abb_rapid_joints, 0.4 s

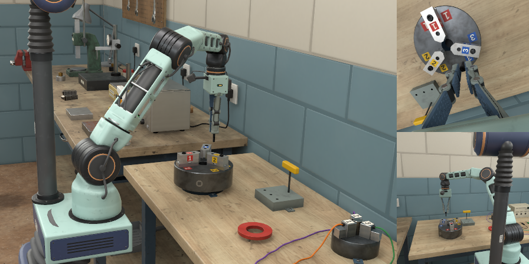R joints -4 34 45 74 -24 82 -125, 495 286 201, 0 -1 -100, 13 99 -1, 12. Torso joints 293. Base. Camera -259 -1382 690, 37 89 -27, 93 -38 3
MoveAbsJ [-4.2,33.8,44.7,73.9,-23.6,81.9,-125.3], vmax, fine, tool0;
g_MoveTo 12.0;
Set_torso [292.6];
Set_base [0.0,0.0,0.0];

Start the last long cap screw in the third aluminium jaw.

MoveAbsJ [-6.2,36.6,48.2,73.2,-26.9,81.9,-139.9], vmax, fine, tool0;
g_MoveTo 0.1;
